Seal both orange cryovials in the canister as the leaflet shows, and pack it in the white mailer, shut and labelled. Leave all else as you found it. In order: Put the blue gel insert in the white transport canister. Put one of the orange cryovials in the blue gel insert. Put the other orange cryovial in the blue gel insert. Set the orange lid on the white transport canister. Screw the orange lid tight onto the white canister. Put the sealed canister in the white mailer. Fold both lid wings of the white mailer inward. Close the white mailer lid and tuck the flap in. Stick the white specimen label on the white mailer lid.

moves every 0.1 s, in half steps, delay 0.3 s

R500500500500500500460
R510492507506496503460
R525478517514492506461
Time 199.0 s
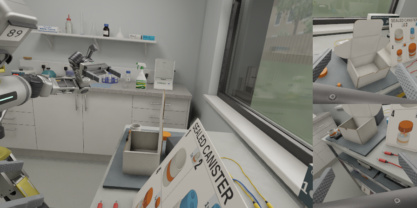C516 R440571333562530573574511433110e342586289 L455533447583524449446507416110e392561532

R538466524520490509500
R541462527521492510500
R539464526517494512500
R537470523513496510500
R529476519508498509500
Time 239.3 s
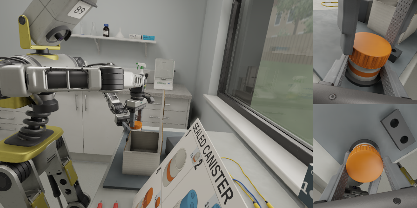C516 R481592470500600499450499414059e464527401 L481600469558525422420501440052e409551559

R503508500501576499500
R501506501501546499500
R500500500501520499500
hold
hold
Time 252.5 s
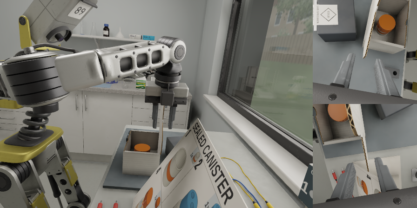C516 R508556379500599514600500502034e450518331 L509561450499581441400500501034e460538531

R499520504 L500522486
R499540507 L500542472
R499544507 L499546467
R499532504501500499466 L500534475500500500466
R500516503 L499520487
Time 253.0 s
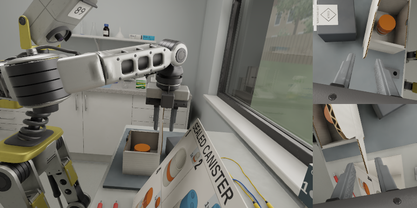C516 R508558379500599514600500499034e451518331 L509562449500581441400500501034e461539530

R500506500500500500500
hold
R499502501500502500500 L499502499500498500500
R494502500500516500500 L493502499500486500500
R489502503500532500500 L483502497500470500500
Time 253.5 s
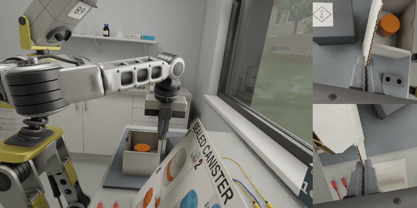C516 R508565380500599514600500499002e450522330 L509570444499581441400500501002e462542528

R484502504500546500500 L475502494500452500500
R480500505500558500500 L469502491500442500500
R479500510499570501500 L466502485501432501500
R477500514500576503500 L466502480501426501500
R479500518500578503500e494484497 L466502474501424501500
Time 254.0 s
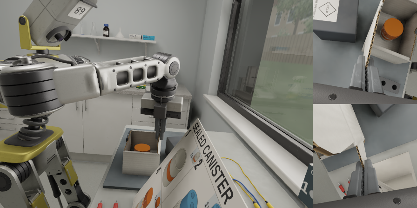C516 R506565380503599514598500479002e449521328 L506570443512581442402500480002e459542532

R480500520499580501500 L471504470501422501500
R486500522499580501500 L475504466499422501500
R487500524501578501500 L481504463499424501500
R491500523500572503500 L486502463500428503500
R494500523500566503500 L491502465501436501500e538482390
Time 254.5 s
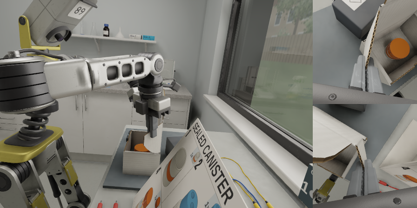C516 R500565384511599509563500422002e446519326 L497570438546581463436501423002e462540529

R497500520501556501500 L496504470501446501500e526468410
R497502514501544499500 L497504477500458500500e516464431
R491506508502524487500 L493512487499476487500e509468463
R483512503500510472500 L489520494500492472500
R475520500499502459500 L484530498500498458500e505472473
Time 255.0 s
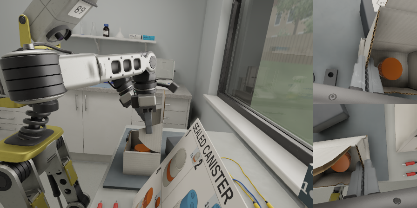C516 R498565390514599501505500400002e449516330 L494570430559581496493500400002e473536502

R472526500501500452500 L483534500501500452500e503466455
R475526500501498455500 L486534500501500455500e503470446
R482522501500500463500 L490528501500500463500e499484442
R489514503500500480500 L494518503500500477500e499492462
R496506501500500494500 L499508501
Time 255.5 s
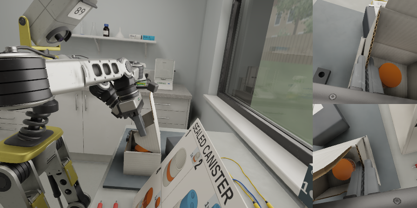C516 R493569391543590498493501400002e444518324 L491575428580559502504498400002e474529492

hold
hold
R500500500500498503516
hold
hold
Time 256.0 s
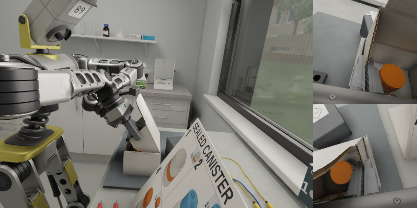C516 R491572391559580498494502400002e442521322 L489578428590544502503497400002e474526484

R500500500
R499498501
R486482500
R473460498
R470448490496492507500
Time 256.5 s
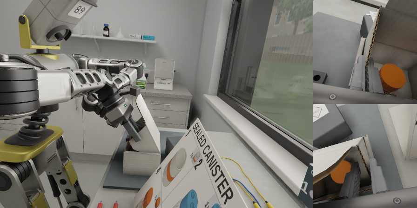C516 R491572391559581499495502400018e442521322 L489578428590543502503497400002e474526484

R478448477490482518500 L501502501501500501500
R490452467486468528500 L500502503504504501500
R502452465484454535500 L501500504504508501500e497480503
R513448470485442534500 L500500503504506501500
R524444476490436530500
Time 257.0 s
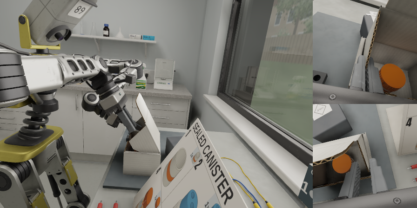C516 R485562389554584499501499400018e438516319 L489578428590543502503498400002e474526484

R535444488496432521500e511484511
R544446502501426513500e521486519
R552450522506418503500e534492529
R558460542509414497500e546500539
R553478566511410494500e560506553
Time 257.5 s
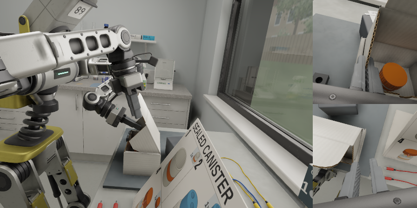C516 R490548382526596511551495414018e435512318 L489578429590544499499500400002e474523485

R544496585511412494540e566512564
R526512581510428496540e554512559
R509522567507450499539
R497524545504472501500
R490524530
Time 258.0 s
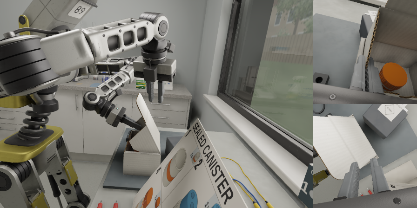C516 R503539395509594533597500475035e448512330 L489578429590544500499500400002e474523485

R477524517500500503500
R463528505500502506500
R460536500501500513500
R462546498501500518500
R470554498500500520500
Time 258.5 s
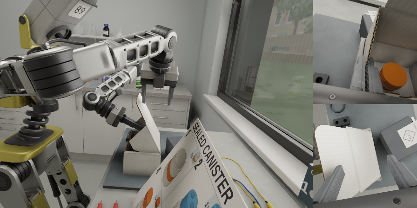C516 R502545407499593537600501499074e454515336 L489578429590544499499500400002e474523485

R479558498500500520500
R490556498500498520500
R499554499498498518494 L501500501
R506550500500500520500 L501500501
R510542499500500520493
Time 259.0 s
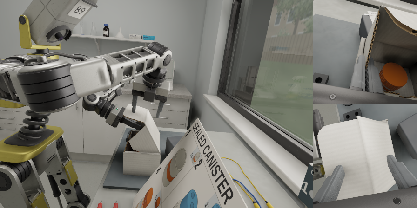C516 R493557407486591538599516498074e453521334 L489578429590543499499500400002e474524484

R511532500499500507500
R507528499497500494500
R501520499499500490500
R499514499
R499510499
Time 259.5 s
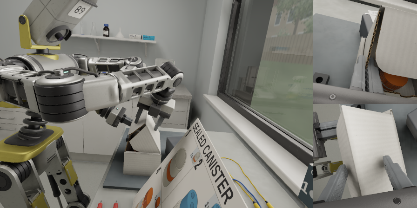C516 R495567407473588538595530499061e456527338 L489579429590544499499500400002e474524485

hold
L501500499500500500511
L501500501
L499498504e499484499
Re501496501 L479488507e496462484
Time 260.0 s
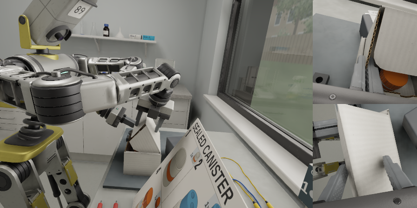C516 R495568407477590538597525499061e456527336 L489579429590544499499500400002e474524485

R500506500499500501497 L455476505500500500515e491448465
R497510500499500493500 L450470509e489446469
R493516499499500484497 L465466512e486444480
R487524498499500470500 L501448524499498501500e479416518
R484530498499500459497 L539430534497496503500e475408569
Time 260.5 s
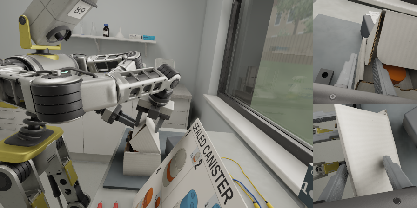C516 R495569407478590538597525499059e456527336 L483575430590544499499500400028e473517481

R484532498499500456500 L567418543493490510500e470426613
R486530500499500459500 L580418548489486514500e467450627
R489528500498500463500 L589420548486486514500e465468618
R489526500499500470512 L591424545484488513500e465484601
R486522500500500494500 L597430542481490513500e468496584
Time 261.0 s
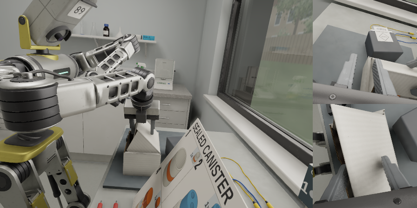C516 R492574407508592538600492499057e448527327 L490558438588548502504496400028e467498492

R483518500501500521517 L601438541481492513500e474506568
R479518501500500531500 L604450538479496515500e482516551
R477518500500500528508 L606464531477500517500e494524537
R479520498500500525500 L602482521473506518500e504532524
R483518500498500524500 L593504510471512519500e511538514
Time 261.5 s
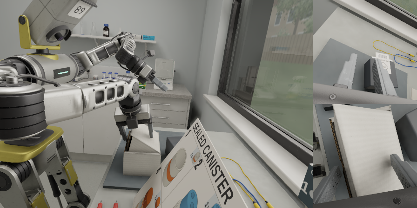C516 R488579407515591538599484499085e444529323 L515540450581559501515482403028e459494517

R489516500498500518500 L582534495469518522500
R494512500500500511460 L572558482466522525500
R496488499500500506460 L554586467464526529500
R494456497501502504460 L537606452467528532500
R489424486507524501460 L522618442468522534500
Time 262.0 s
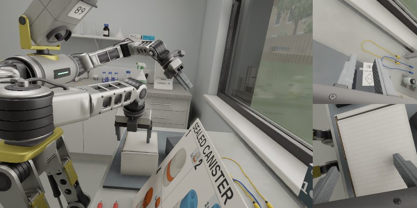C516 R485582407499593537600501498094e446531325 L540540453567571477512460409028e460503523

R478414471513546499460 L511618436473514535500
R476430470514550497476 L505604439476502535500
R483458477513538499500 L503584446480490534500
R492484489507520501500 L506558463486484528500
L507532476491484523500
